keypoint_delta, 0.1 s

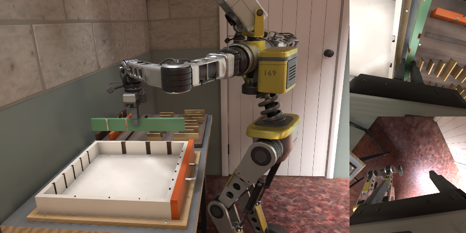R 354 244 1717, 0 100 0, 58 0 82, 110. L -169 350 1088, 0 100 0, 18 0 98, 14. Base. Camera 455, -2 30 95, 100 6 0

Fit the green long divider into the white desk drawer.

L497500476495501484507500512 B500500500
